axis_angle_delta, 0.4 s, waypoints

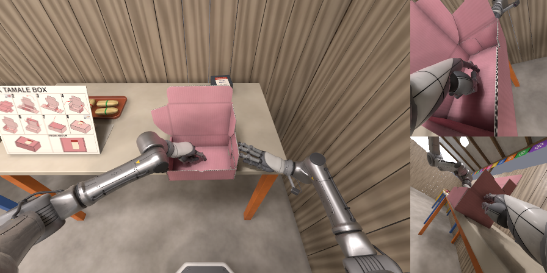R 548 -179 782, 24 70 -67, 23 63 74, 35, tips 30 105 101, 31 149 111, 6 164 112, -19 157 106. L 560 70 784, 5 -9 -99, -50 86 -10, 0, tips 27 -85 102, 33 -118 131, 5 -44 71, -11 -41 63. Base. Head 0 49. Camera 130 1 1458, 66 0 -75, 1 -100 0

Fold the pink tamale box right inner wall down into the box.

right position: 0.5 -2.0 2.5; rotation: -1.00 0.04 -0.03 2.4; gripper: 3.6; thumb: 0.0 0.0 0.0; index: -0.2 0.5 -0.6; middle: 0.2 -0.3 0.5; ring: 0.0 0.0 0.0
left position: -0.2 0.0 -1.2; rotation: 0.84 0.43 -0.33 2.7; thumb: 0.0 0.0 0.0; index: 0.0 0.2 0.1; middle: 0.0 0.0 -0.1; ring: 0.0 0.0 0.0
base: 0.0 0.0 0.0
